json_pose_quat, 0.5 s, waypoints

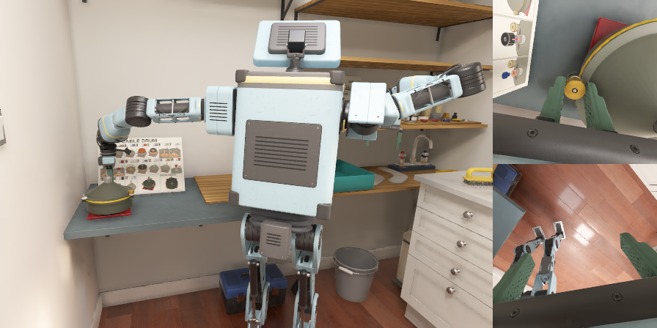R 326 -349 1117, 0 0 -100, 0 -100 0, 110. L -8 823 908, -1 0 -100, -79 -61 1, 25. Base. Camera -1109 -191 1359, 92 30 -25, 31 -95 3
{"right": {"position": [0.326, -0.349, 1.117], "rotation": [0.000, 1.000, 0.000, 0.000], "gripper": 0.110}, "left": {"position": [-0.008, 0.823, 0.908], "rotation": [0.004, 0.898, -0.439, -0.006], "gripper": 0.025}, "base": [0.000, 0.000, 0.000]}

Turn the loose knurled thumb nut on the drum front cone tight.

{"right": {"position": [0.326, -0.348, 1.117]}, "left": {"position": [-0.006, 0.824, 0.908], "rotation": [0.004, 0.863, -0.505, -0.006], "gripper": 0.012}}
